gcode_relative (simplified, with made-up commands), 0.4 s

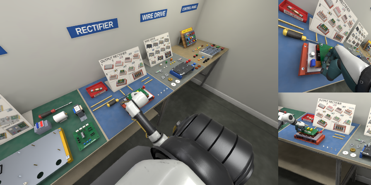R 421 -319 80, 7 -3 -100, 88 -46 8, 0, tips 17 34 106, 18 56 109, 6 43 69, -10 41 62, -21 39 56. Base. Head -40 48. Camera 51 -54 699, 51 -43 -74, -64 -77 0

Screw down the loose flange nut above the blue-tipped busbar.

G91 G1 X-0.4 Y-0.1 Z-0.2 A-0.2 B-0.3 C-9.6 S0.0
M100 (base) -0.1 -0.1 0.0
